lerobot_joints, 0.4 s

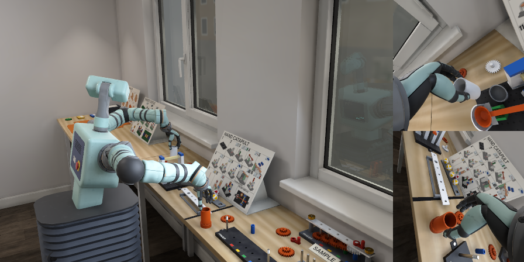R joints 118 127 -124 127 118 -43 -16, 385 -395 100, 0 0 -100, 81 59 0, 57, tips 13 4 105, 17 74 105, 4 74 105. L joints 86 69 -59 121 104 -114 125, 510 195 159, -12 -4 -99, -94 -31 13, 34, tips 12 -18 106, 21 -64 105, 3 -65 105. Torso joints 168. Base. Camera -273 -1656 816, 43 86 -27, 89 -46 -3
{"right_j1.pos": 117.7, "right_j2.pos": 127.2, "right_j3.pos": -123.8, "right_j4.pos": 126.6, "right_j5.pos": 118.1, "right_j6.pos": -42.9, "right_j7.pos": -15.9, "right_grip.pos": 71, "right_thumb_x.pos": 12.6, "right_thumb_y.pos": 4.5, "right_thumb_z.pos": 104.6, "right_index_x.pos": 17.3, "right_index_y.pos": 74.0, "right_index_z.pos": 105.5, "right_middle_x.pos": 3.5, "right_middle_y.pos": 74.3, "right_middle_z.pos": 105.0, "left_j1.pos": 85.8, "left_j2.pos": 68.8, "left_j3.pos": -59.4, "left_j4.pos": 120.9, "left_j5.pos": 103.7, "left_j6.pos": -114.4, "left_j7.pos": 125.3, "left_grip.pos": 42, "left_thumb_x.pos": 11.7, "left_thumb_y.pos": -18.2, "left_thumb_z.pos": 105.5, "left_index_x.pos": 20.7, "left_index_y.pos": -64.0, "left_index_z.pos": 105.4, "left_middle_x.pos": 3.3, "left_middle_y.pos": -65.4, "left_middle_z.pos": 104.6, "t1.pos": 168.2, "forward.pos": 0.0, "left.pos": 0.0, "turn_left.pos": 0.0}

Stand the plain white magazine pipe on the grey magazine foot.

{"right_j1.pos": 117.7, "right_j2.pos": 127.2, "right_j3.pos": -123.8, "right_j4.pos": 126.6, "right_j5.pos": 118.2, "right_j6.pos": -42.9, "right_j7.pos": -16.0, "right_grip.pos": 71, "right_thumb_x.pos": 12.7, "right_thumb_y.pos": 4.0, "right_thumb_z.pos": 104.5, "right_index_x.pos": 17.3, "right_index_y.pos": 74.2, "right_index_z.pos": 105.4, "right_middle_x.pos": 3.6, "right_middle_y.pos": 74.3, "right_middle_z.pos": 105.0, "left_j1.pos": 92.6, "left_j2.pos": 60.5, "left_j3.pos": -69.6, "left_j4.pos": 120.1, "left_j5.pos": 108.4, "left_j6.pos": -120.6, "left_j7.pos": 149.2, "left_grip.pos": 24, "left_thumb_x.pos": 12.2, "left_thumb_y.pos": -30.2, "left_thumb_z.pos": 103.3, "left_index_x.pos": 19.9, "left_index_y.pos": -58.3, "left_index_z.pos": 104.6, "left_middle_x.pos": 3.6, "left_middle_y.pos": -59.3, "left_middle_z.pos": 102.8, "t1.pos": 168.2, "forward.pos": 0.1, "left.pos": -0.1, "turn_left.pos": 0.0}
